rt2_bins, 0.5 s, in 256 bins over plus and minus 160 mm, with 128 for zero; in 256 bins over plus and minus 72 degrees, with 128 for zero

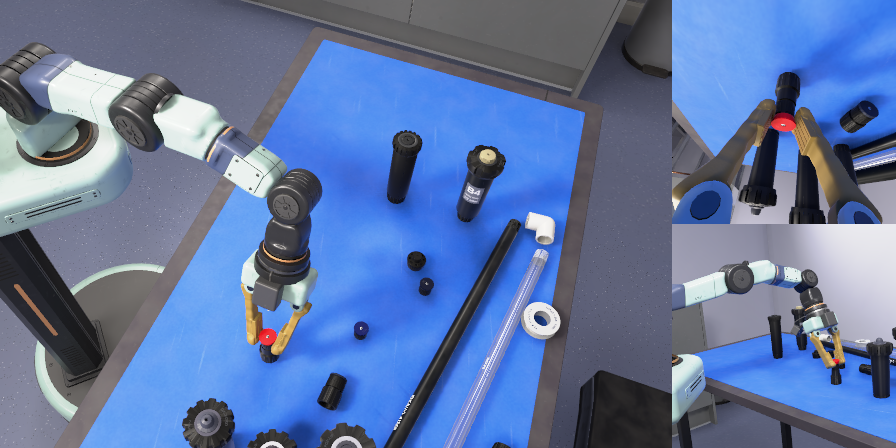R 240 -395 60, -30 -28 -91, 68 -74 0, 20. Camera 149 -726 828, 27 50 -82, 91 -42 5

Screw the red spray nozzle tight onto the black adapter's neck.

0 128 128 129 128 128 143 169
